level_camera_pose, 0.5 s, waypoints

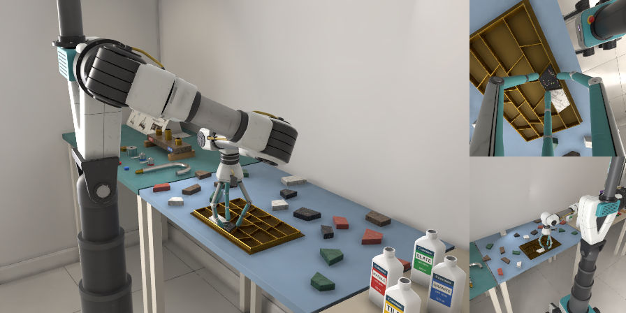R -14 713 1492, 0 100 0, -93 0 36, 46, tips 0 -29 199, 25 15 199, -25 15 200. Base. Camera 752, 0 31 95, 100 0 0
R496678623500600500407500536046t500500500i500500500m500500500 B500500500

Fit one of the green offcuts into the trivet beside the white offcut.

R509673616500600500409500542076t500485500i513507500m487507500
